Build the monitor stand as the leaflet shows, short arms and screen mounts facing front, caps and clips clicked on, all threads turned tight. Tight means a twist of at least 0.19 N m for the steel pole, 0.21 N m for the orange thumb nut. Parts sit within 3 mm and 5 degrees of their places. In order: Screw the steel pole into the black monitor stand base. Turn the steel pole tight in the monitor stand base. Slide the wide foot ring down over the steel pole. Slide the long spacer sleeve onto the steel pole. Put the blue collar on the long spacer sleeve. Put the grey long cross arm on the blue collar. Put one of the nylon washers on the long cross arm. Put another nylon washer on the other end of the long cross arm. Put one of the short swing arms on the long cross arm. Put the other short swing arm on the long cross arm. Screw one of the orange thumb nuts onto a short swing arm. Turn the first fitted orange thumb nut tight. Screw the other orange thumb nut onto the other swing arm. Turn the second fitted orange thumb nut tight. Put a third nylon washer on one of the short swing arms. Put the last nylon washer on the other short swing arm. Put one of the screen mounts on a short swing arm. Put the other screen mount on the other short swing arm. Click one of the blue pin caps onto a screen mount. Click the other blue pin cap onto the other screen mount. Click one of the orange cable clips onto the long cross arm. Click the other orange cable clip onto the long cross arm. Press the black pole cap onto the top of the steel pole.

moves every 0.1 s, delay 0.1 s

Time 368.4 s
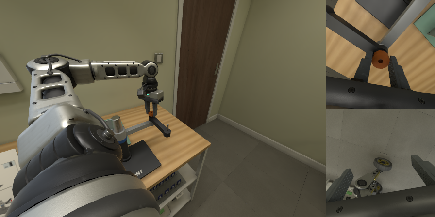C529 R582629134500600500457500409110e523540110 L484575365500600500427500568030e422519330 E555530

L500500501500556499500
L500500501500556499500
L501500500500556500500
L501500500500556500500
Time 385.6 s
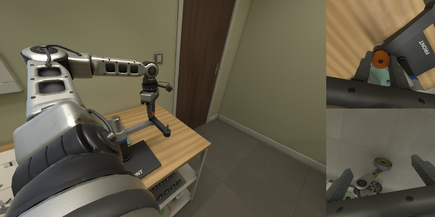C529 R582629134500600500457500409110e523540109 L484576365499600499463499407030e423512328 E555530

L501500500500556499494
L500501501500556499500
L500501501500556499500
L500500500500556499500
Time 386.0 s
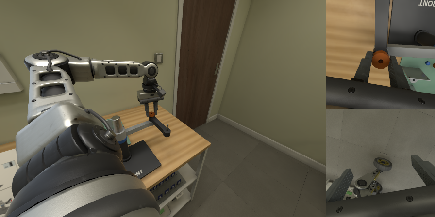C529 R582629134500600500457500409110e523540109 L484576365500600499403500477030e422517329 E555530

L501500500501556499500
L501500500500556500500
L501500500500556500500
L500500501500556499500
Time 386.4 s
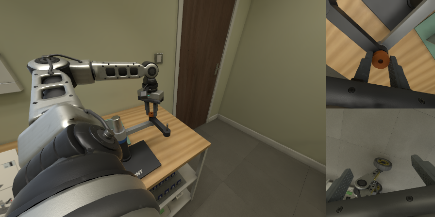C529 R582629134500600500457500409110e523540109 L484576365499600500419499558030e422519330 E555530

L500500501500557499500
L500500500500557500500
L501500500500556500500
L501500500499556500500
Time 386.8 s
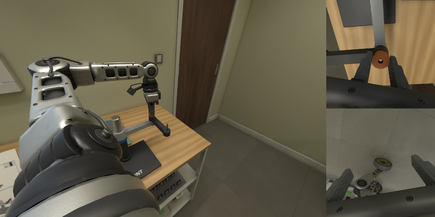C529 R582629134500600500457500409110e523540109 L484576365500600500491500600030e421520330 E555530

L500500500499556500500
L500500500500556499500
L500500500500556499500
L500500501500556500500
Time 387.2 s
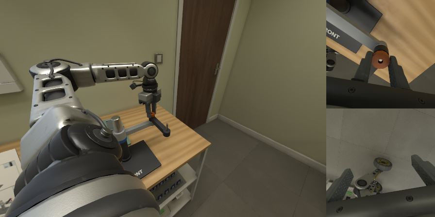C529 R582629134500600500457500409110e523540109 L484576365500600500569500572030e421522330 E555530

L500501501500556500500
L501500500500556499500
L501500500500557499500
L500500500500557499500
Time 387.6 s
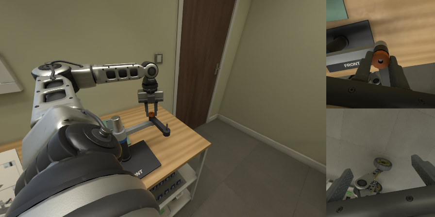C529 R582629134500600500457500409110e523540109 L484576365500600500600500506030e421523331 E555530

L500500500500556499500
L500500500500552499500
L501500500500532500500
L501500500500511500500
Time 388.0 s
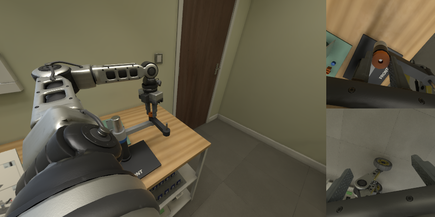C529 R582629134500600500457500409110e523540109 L484576365499600500573501432030e421524331 E555530

hold
hold
L500500501500477499516
L500500501500453499500
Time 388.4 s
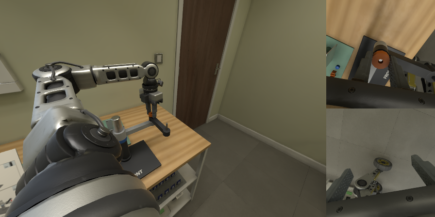C529 R582629134500600500457500409110e523540109 L485576365500600500581500441036e421523331 E555530

L500500500500444500500
L500500500499444500500
L500500500499444500500
L500500500500444500500
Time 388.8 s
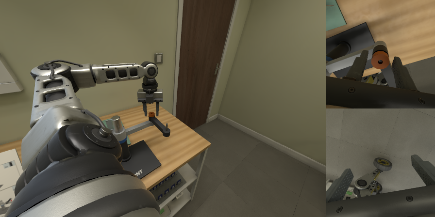C529 R582629134500600500457500409110e523540109 L484576365500600499598500522046e421522330 E555530

L500500500500444500500
L500500500500444500500
L500500500500444501500
L500500500500444501500
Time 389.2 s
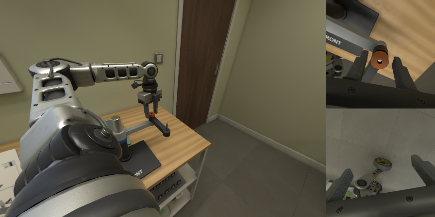C529 R582629134500600500457500409110e523540109 L485576365500600500548500588046e421521330 E555530

L500500500500444500500
L500500500500444500500
L500500499500444500500
L500500500500444500500
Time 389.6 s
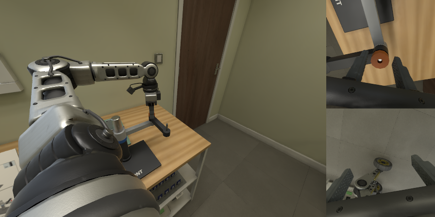C529 R582629134500600500457500409110e523540109 L485576365500600500465500594046e421519330 E555530

L500500500500444500500
L500500500500444500500e500499500
L500500500500444500500
L500500500500444500500
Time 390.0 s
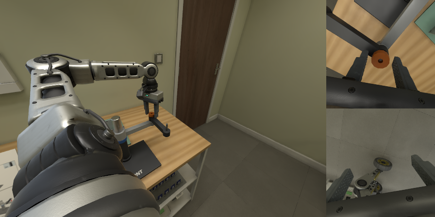C529 R582629134500600500457500409110e523540109 L485576365500600500406500535046e422518329 E555530

L500500500500444500500
L500500500499444500500
L500500500499444500500
L500500500500444500500
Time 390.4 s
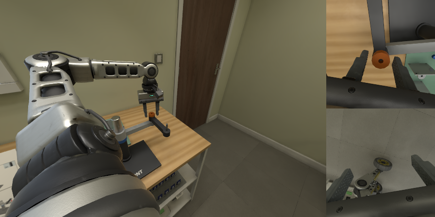C529 R582629134500600500457500409110e523540109 L484576365500600499412500452046e422516329 E555530

L500500500501444500500
L500500500500444500500
L500500500500444500500
L500500500500448500500
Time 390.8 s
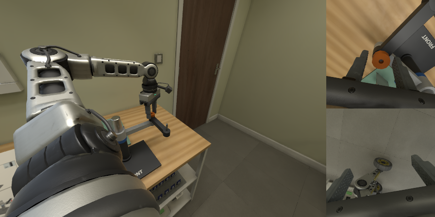C529 R582629134500600500457500409110e523540109 L484576365500600500478500402046e423512328 E555530

L500500500500468500500
L500499500500489500500
hold
L500500500
